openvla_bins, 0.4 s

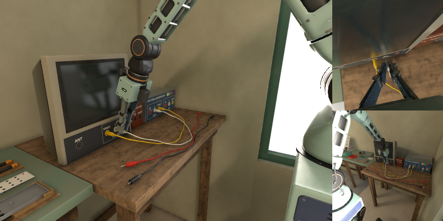R -149 55 708, -33 83 45, 51 -24 83, 11. Camera 318, 0 -96 -29

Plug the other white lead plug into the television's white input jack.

123 127 131 128 128 128 0
